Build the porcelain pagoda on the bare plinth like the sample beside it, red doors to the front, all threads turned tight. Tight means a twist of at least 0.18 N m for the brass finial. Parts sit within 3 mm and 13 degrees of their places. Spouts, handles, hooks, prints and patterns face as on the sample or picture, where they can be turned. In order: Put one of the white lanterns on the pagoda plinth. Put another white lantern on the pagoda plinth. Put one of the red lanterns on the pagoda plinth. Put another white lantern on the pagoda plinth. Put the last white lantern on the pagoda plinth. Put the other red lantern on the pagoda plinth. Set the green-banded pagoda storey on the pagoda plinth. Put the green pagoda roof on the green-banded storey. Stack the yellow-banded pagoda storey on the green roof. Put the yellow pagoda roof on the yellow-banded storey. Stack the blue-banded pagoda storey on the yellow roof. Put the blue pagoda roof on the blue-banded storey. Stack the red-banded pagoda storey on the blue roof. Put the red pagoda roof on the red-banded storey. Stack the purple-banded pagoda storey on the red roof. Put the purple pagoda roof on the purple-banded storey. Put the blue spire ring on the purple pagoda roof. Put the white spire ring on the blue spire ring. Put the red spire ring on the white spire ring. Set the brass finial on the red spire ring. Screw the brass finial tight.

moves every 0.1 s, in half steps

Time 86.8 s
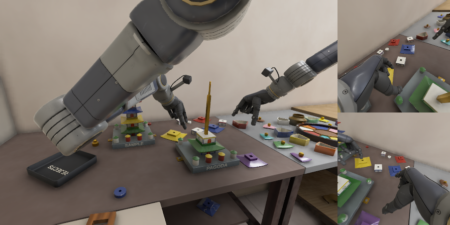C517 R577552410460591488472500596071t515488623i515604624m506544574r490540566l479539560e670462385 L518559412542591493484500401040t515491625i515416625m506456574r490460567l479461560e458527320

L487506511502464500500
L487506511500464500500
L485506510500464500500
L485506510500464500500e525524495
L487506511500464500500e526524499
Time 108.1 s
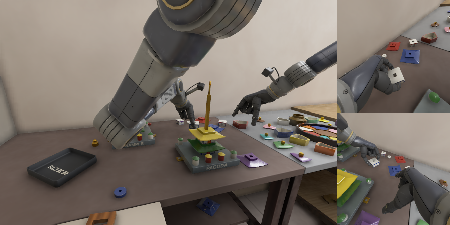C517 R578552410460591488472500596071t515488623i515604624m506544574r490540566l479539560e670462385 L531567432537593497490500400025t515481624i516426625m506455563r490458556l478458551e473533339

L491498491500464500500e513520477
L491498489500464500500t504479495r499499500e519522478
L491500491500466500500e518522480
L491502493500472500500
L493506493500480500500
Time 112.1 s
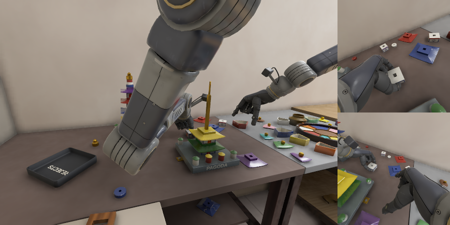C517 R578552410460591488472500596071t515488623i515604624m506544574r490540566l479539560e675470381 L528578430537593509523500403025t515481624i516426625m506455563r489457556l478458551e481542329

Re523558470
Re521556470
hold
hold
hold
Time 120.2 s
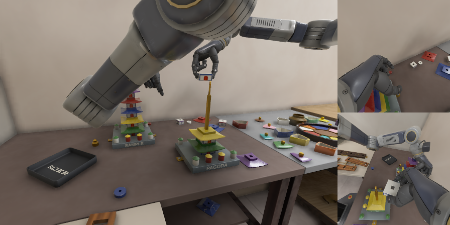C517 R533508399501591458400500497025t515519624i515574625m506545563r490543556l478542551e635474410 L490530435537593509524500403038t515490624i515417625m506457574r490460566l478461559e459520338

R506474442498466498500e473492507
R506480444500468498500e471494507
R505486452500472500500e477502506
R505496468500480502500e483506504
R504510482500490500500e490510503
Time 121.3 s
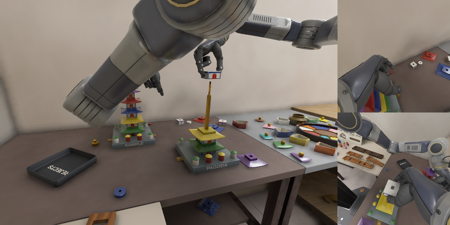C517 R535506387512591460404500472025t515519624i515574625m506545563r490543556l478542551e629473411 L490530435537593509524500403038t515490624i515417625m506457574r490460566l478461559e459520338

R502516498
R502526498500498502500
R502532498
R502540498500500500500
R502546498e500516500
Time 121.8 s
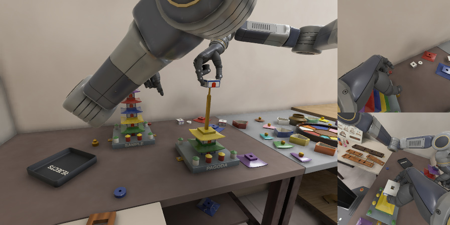C517 R535514387512591459404500472025t515519624i515574625m506545563r490543556l478542551e630479411 L490530435537593509524500403038t515490624i515417625m506457574r490460566l478461559e459520338

R500548498
R500552498
R500570498
R502586498e503546494
R502590498e497544494
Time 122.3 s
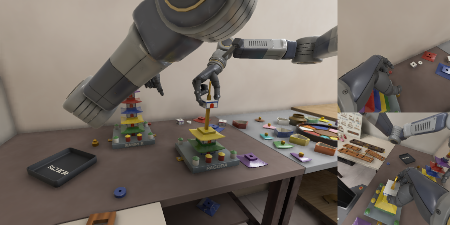C517 R535530387512590459404500472025t515519624i515574625m506545563r490543556l478542551e630488410 L490530435537593509524500403038t515490624i515417625m506457574r490460566l478461559e459520338

R502586498e499544492
R500570498e495538493
R500550498e494526495
R502532498
R502520498
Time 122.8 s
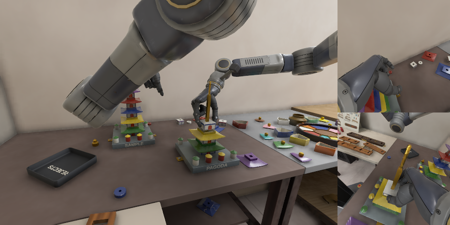C517 R535550387512590459404500472025t515519624i515574625m506545563r490543556l478542551e629497409 L490530435537593509524500403038t515490624i515417625m506457574r490460566l478461559e459520338

R502510498
hold
hold
Rt502516497i502484496
Rt501505499i501494499
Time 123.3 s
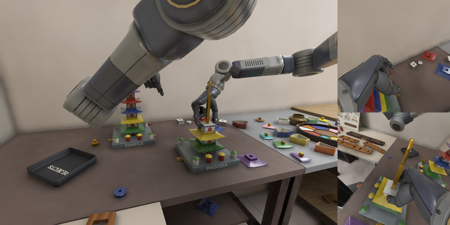C517 R535551387512591459404500472026t515519624i515574625m506545563r490543556l478542551e629497408 L490530435537593509524500403038t515490624i515417625m506457574r490460566l478461559e459520338

Rt500499500i500501500
R500498500t500498500i500502500
R500490504500498500500t500497500i500503500
R497480510t500496500i500504500
R493468529t500494500i500507500m500499505r500498504l500499503
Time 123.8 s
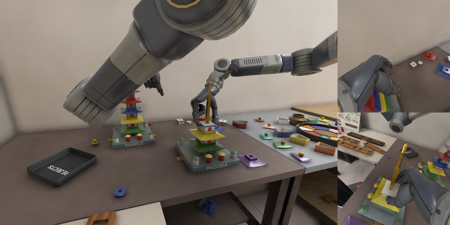C517 R534549389512591459404500471032t515514624i515578625m506545563r490543556l478542551e629497409 L490530435537593509524500403038t515490624i515417625m506457574r490460566l478461559e459520338

R491462549500502500500m500498507r500499504e483478508
R499476566500510500500m500498508r500498507l501498506e493482505
R510494576500520500500m500500506l500499503e510494499
R526512575500528500500m500501504r500500504e527508493
R537526568500532500500m500501503r500500502l500500502e542514486
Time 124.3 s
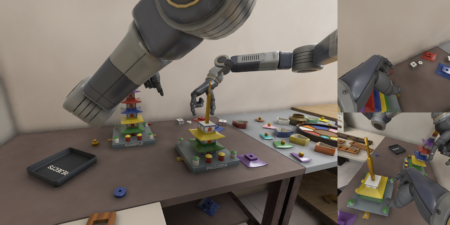C517 R536546408505590458401500488038t515510624i515583625m506543573r490541563l478540556e630494409 L490530435537593509524500403038t515490624i515417625m506457574r490460566l478461559e459520338

R541532563500536500500r500500502e544514485
R542532561502536500500
R539530563502534500500r500500502l500500502
R539532563500534500500r500499501
R540532561500534500500l501500501
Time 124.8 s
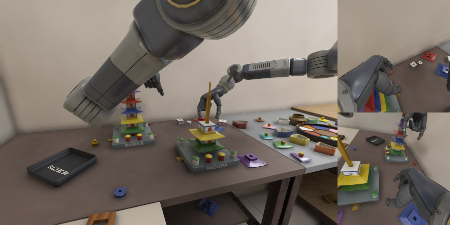C517 R546556426491590458402500521038t515510624i515583625m506544574r490540566l478539559e641499404 L490530435537593509524500403038t515490624i515417625m506457574r490460566l478461559e459520338

R540532561500536500500l501500501e524510486
R540530561502536500500
R540530561502534498500
R540530561500534498500
R538530560500534500500
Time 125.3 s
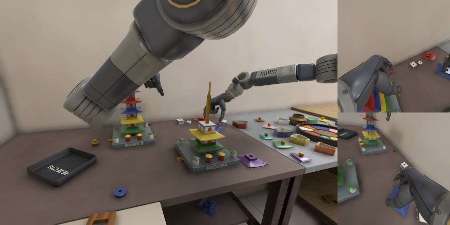C517 R557564444478590463415501552038t515510624i515583625m506544574r490540566l479539560e647502400 L490530435537593509524500403038t515490624i515417625m506457574r490460566l478461559e459520338

R534526554502532500500
R529522543502526500500e502504496
R521516530500518500500
R512510519500512500500
hold
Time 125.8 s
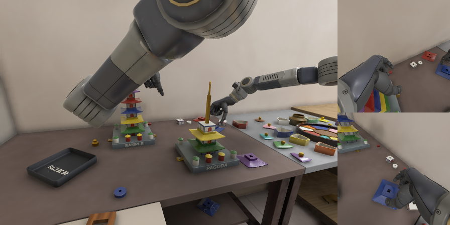C517 R562570454471590468426500568038t515510624i515583625m506544574r490540566l479539560e648504399 L490530435537593509524500403038t515490624i515417625m506457574r490460566l478461559e459520338

R502498500
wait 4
R498498496
hold
hold
hold
Ri500501500
Rt500495501i500507501
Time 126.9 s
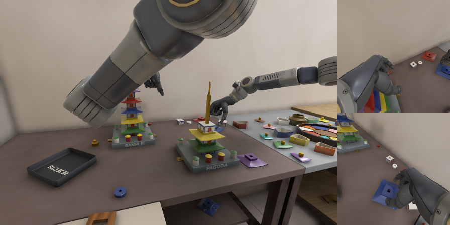C517 R562569454471590468426500567039t515510624i515584625m506544574r490540566l479539560e649504399 L490530435537593509524500403038t515490624i515417625m506457574r490460566l478461559e459520338

Rt500487501i500514501
Rt500482500i500516500
Rt500483498i500515498
hold
hold
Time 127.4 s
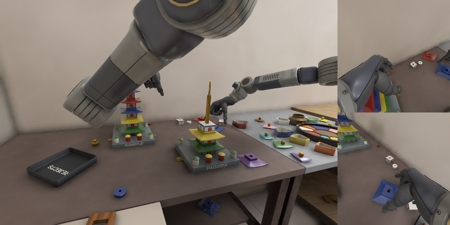C517 R562569454471590468426500567070t515489623i515603624m506544574r490540566l479539560e649504399 L490530435537593509524500403038t515490624i515417625m506457574r490460566l478461559e459520338

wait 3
R498500498t500510501i500493501
R498502498t500516501i500488501
R500504496t500515499i500489500
R500504496t500511494i500494499
Rt500511488i500493490
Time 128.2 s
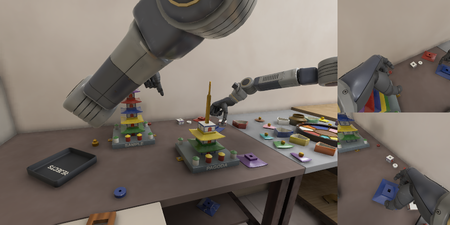C517 R562570454471590468426500567047t515505623i515590625m506544574r490540566l479539560e648505398 L490530435537593509524500403038t515490624i515417625m506457574r490460566l478461559e459520338

R498502498t501510485i501488483
R498504498t501507492i501492491
Rt500505499i501494496m500500499r500501499l500500499
R500502496t499501498i500500497m500500501r500501500l500499500
R500502496t499504498i500496497m500500499r500500499l500500499
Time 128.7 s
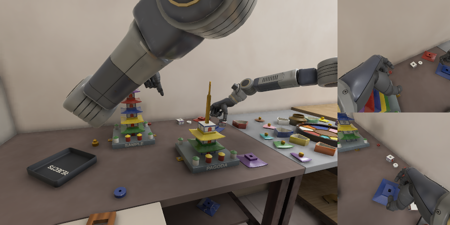C517 R562572453471590468426500567029t516516611i516578613m506544574r490540565l479539559e648505398 L490530435537593509524500403038t515490624i515417625m506457574r490460566l478461559e459520338

R500504498t500508496i500492497m500500497r500500497l500500497
R498504498t500498501i500501500m501500500r500500501l501500500
Rt500502500i500497498m500500499r500500499l500500499
R500502496t500495498i500505497m500500502r500500502l500500502
R500504496
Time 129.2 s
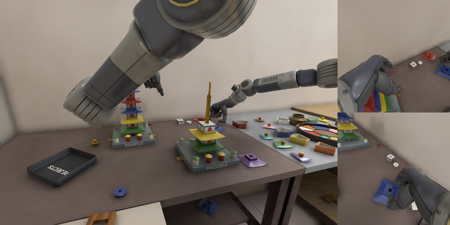C517 R561573453471590468426500567025t515519609i516575610m506544573r490540565l479539558e648506398 L490530435537593509524500403038t515490624i515417625m506457574r490460566l478461559e459520338

R498504496
R498508496t500498500
R496514496
R495522493
R495528491t501503499i501496500
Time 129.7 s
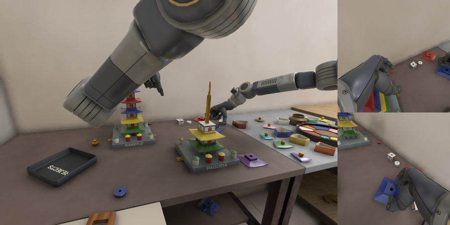C517 R561577452471590468426500567030t516516607i516578608m506544574r490540566l479539559e646509398 L490530435537593509524500403038t515490624i515417625m506457574r490460566l478461559e459520338

R495526491t501504499i501495500
R497516494
R498506496t500505500i500495500
Rt500504500i499500500
R500500498t500501500i500499500
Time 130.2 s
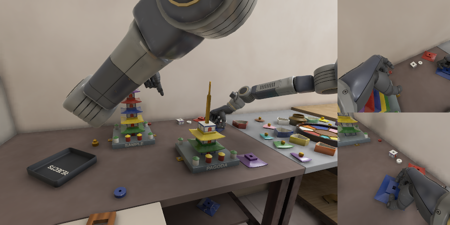C517 R560581451471590468426500567023t516520607i516574608m506544574r490540566l479539559e645511397 L490530435537593509524500403038t515490624i515417625m506457574r490460566l478461559e459520338

Rt500504499i501494498m500500498r500500498l500500499
Rt501508498i502489496m500500497r500500497l501500497
Rt501511497i502488496m500500497
R500498498t501512497i502488496m500500497r500500497
R500488498m500500497r500500497l501500498e504488504
R500474496m500500497l500500498e509480507
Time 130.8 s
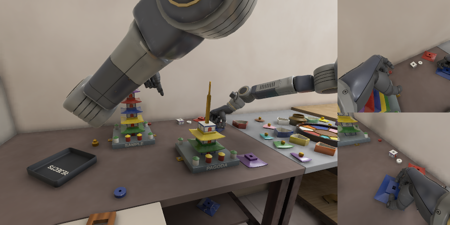C517 R560581451472591468426500567023t517520607i517572607m506544570r490540562l479539556e645510397 L490530435537593509524500403038t515490624i515417625m506457574r490460566l478461559e459520338

R499452494t501513496m500500497r500500497l500500498e513470509
R495432489502494500500m500500497l500500498
R483420474502484500500m500500497r500501497l500501498
R471418457500478500500
R463418448498474500500m500500497l500501498e496456518
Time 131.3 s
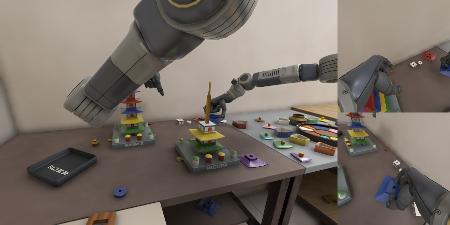C517 R556563446475591466420500560023t517520607i517572608m506544565r491541558l479540553e649501400 L490530435537593509524500403038t515490624i515417625m506457574r490460566l478461559e459520338

R462420445500470500500m500501498r499501498e488458521
R460420443500470500500e484460520
R460420443500470500500e480464520
R462420444500470500500r500502499l500501499e476466519
R462420444498470502500e472466519
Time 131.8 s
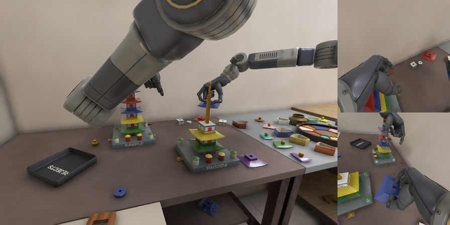C517 R547543432485591461407500537023t517520607i517572608m506545563r490542556l478541551e646489405 L490530435537593509524500403038t515490624i515417625m506457574r490460566l478461559e459520338

R462422444498470500500e468466519
R462422444500470500500e462464520
R464422440500470500500e460468518
R467424436500470500500e460466516
R471430430500468500500e460470514
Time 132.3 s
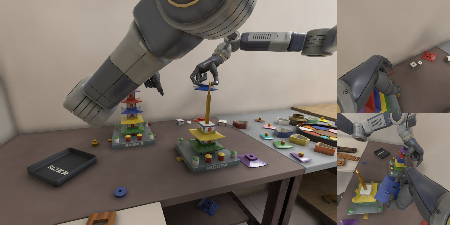C517 R536520414498591458400500506023t517520607i517572608m506545563r490543556l478542551e636479409 L490530435537593509524500403038t515490624i515417625m506457574r490460566l478461559e459520338

R478436423498468500500e463474510
R489448414498468502500e471476507
R500462409500470502500
R505474416500474500500
R508488430500480500500
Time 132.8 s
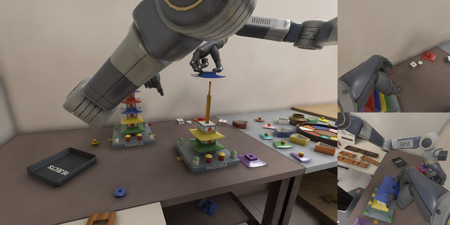C517 R534507392510591459403500477023t517520607i517572608m506545563r490543556l478542551e630474411 L490530435537593509524500403038t515490624i515417625m506457574r490460566l478461559e459520338

R505502456498488500500
R504510478498494500500
R503508492
R502502498
Re500494500
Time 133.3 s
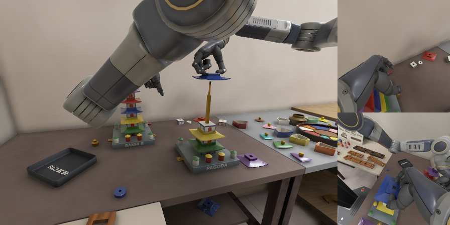C517 R535509386513590459404500471023t517520607i517572608m506545563r490543556l478542551e629475411 L490530435537593509524500403038t515490624i515417625m506457574r490460566l478461559e459520338

hold
hold
hold
hold
hold
R502500500
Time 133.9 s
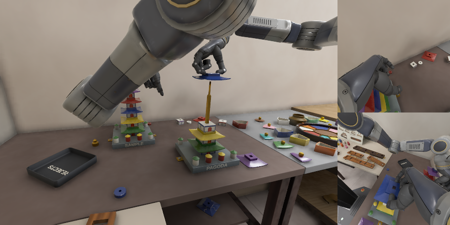C517 R535509386512590459404500471023t517520607i517572608m506545563r490543556l478542551e629474411 L490530435537593509524500403038t515490624i515417625m506457574r490460566l478461559e459520338

hold
hold
hold
R502506496
R502516496
R502528498
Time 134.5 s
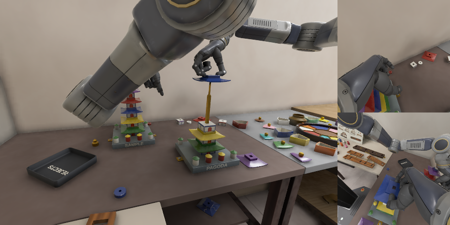C517 R535510386512590459404500471023t517520607i517572608m506545563r490543556l478542551e630476411 L490530435537593509524500403038t515490624i515417625m506457574r490460566l478461559e459520338

R502538498
R502544498e500522500
R502550496e504522498
R502554498e502526498
R500564498e498532498
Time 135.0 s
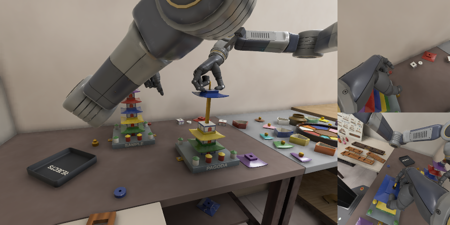C517 R535522386512590459404500471023t517520607i517572608m506545563r490543556l478542551e630482411 L490530435537593509524500403038t515490624i515417625m506457574r490460566l478461559e459520338

R502580498502500500500e498544496
R502586498e499548494
R502574498e499540494
R502556498e494530495
R502536498e498522496
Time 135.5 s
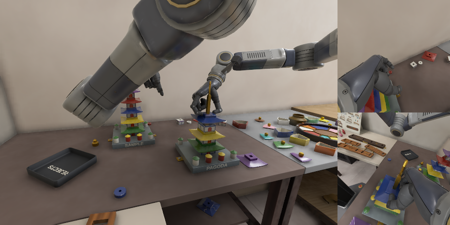C517 R535545386513591460404500471023t517521607i517572608m506545563r490543556l478542551e630493409 L490530435537593509524500403038t515490624i515417625m506457574r490460566l478461559e459520338

R502522498e496514498
R502510498e500508498
Re498502500
R502502498
hold
R502498498
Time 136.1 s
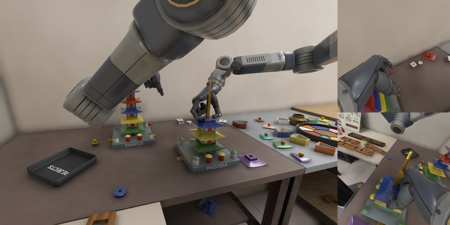C517 R535548386512591460404500471023t517521607i517573608m506545563r490543556l478542551e630495409 L490530435537593509524500403038t515490624i515417625m506457574r490460566l478461559e459520338

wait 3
R500500498t499511497i501489497
R500502498t500504499i501495499
R502502498t500499500i500501500
R502500500500498500500t500498500i500502500
R500492504t499497500i499503500
R497480510t499496501i500504500
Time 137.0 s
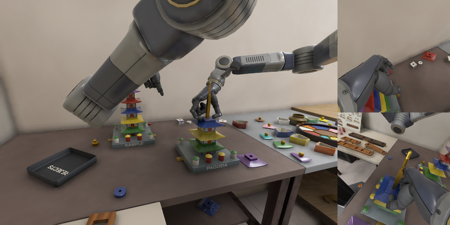C517 R535547386513591460404500470025t517519607i517574608m506545563r490543556l478542551e629495409 L490530435537593509524500403038t515490624i515417625m506457574r490460566l478461559e459520338

R493466529i500504500m500500501r500499501l500500501
R490462551500502500500i500503500m500499505r500498504l500499504
R502476571504508502500t500499500i499501500m500498507l501497504e498484504
R519494583508512503500m500499508r500498506l500499504e514488500
R539512585512518503500m500500506r500500504e535500492 L502498498
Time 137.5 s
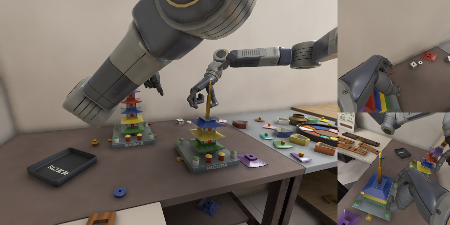C517 R535541402510592462403500475030t516515607i516578608m506543570r490541560l478539555e629491410 L490530435537593509524500403038t515490624i515417625m506457574r490460566l478461559e459520338

R553526582514522504500r500500503l500500502e550506485
R558532579516524502500m500500502r500500502e550508483
R558532577516524502500r500500502l501500502e542508484
R556530577514524500500m500500501r500500502
R556530579516524500500r500500502l500500502
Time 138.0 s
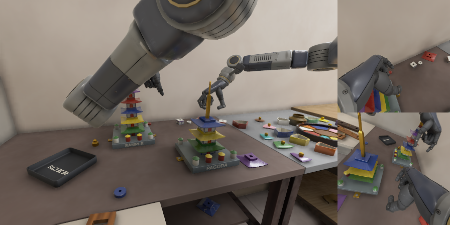C517 R550549425501596473400500498030t516515607i516578608m506543574r490541564l479540557e643493405 L490530435537593509524500403038t515490624i515417625m506457574r490460566l478461559e459520338

R556532579516524500500
R556532577516522500500e524508486
R556530577516522498500l501500501e517504490
R556530579515524496500e511508491
R554532578515524496500e505510494
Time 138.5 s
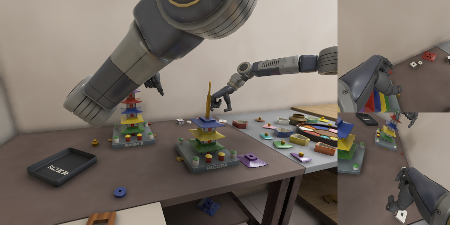C517 R565558448498599488402500520031t516515607i516578608m506543574r490541566l479539559e649496401 L490530435537593509524500403038t515490624i515417625m506457574r490460566l478461559e459520338

R552530576514522498500e503512494
R549528570515522496500e498510498
R542524559513518495500e494506501
R530516539508512497500
R517508524506508499500
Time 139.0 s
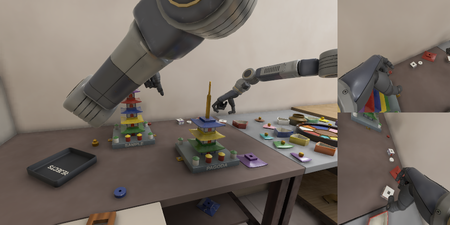C517 R577566467500600499407500537031t516515607i516578608m506543574r490541566l479540559e649498401 L490530435537593509524500403038t515490624i515417625m506457574r490460566l478461559e459520338

R507502511
hold
hold
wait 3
R498498496
hold
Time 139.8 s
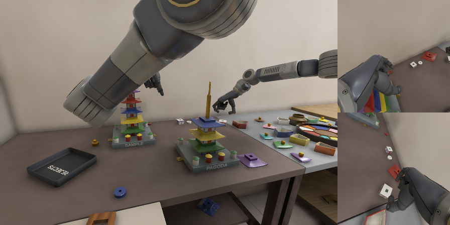C517 R578566468500600500408500539031t516515607i516578608m506543574r490541566l479540559e649498401 L490530435537593509524500403038t515490624i515417625m506457574r490460566l478461559e459520338

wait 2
Rt500500501i500501502
Rt501496508i499507510
Rt501487515i498517516
Rt498478515i500521514
Rt499478508i501516507
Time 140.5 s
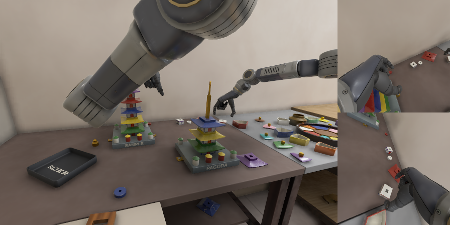C517 R577566468500600500408500539058t516498624i514600625m506543574r490541566l479540559e649498401 L490530435537593509524500403038t515490624i515417625m506457574r490460566l478461559e459520338

hold
Rt500494499i501504499
Rt500497499i500504499
hold
Rt500499500
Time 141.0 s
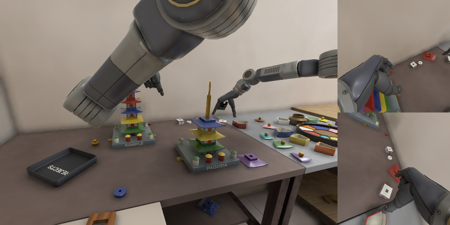C517 R577566468500600500408500539071t516488623i515604624m506543574r490541566l479540559e649498401 L490530435537593509524500403038t515490624i515417625m506457574r490460566l478461559e459520338

R500502498t499510501i499494501
R500512498t499517501i499488501
R500524498i500488501
R500536498t500512500
R500542498500502500500t500507500i500499499
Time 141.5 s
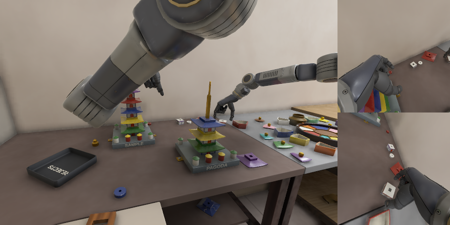C517 R577573468500600500408500539046t515506624i515591626m506543574r490541566l479540559e648502400 L490530435537593509524500403038t515490624i515417625m506457574r490460566l478461559e459520338

R500538498t500508500i500497499
R500526498t500507500i500496500
R500512498i500495500
Rt500504500i500494500
Rt500503500i500495500
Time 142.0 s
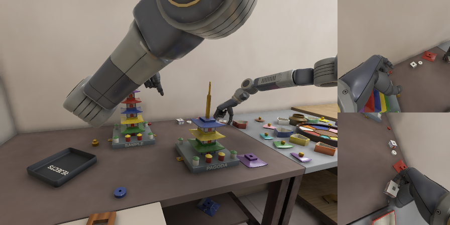C517 R577578468500600500408500539034t515514624i515584625m506543574r490541566l479540559e646505400 L490530435537593509524500403038t515490624i515417625m506457574r490460566l478461559e459520338

Ri500495500
Rt500502500i500495500
Rt500503500i500495500
Ri500495500
Rt500503500i500495500
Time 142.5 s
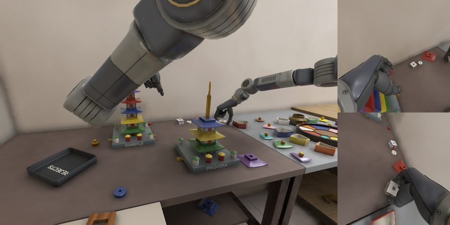C517 R577578468500600500408500539027t515518624i515577625m506543574r490541566l479540559e646505400 L490530435537593509524500403038t515490624i515417625m506457574r490460566l478461559e459520338

Rt500503500i500495500
Rt500503500i500495500
Rt500504500i500495500
Ri500498500
Rt501505499i501495499
Rt501513497i501487497m500500497r500500498l500500498
Rt502520495i503479494r500500497
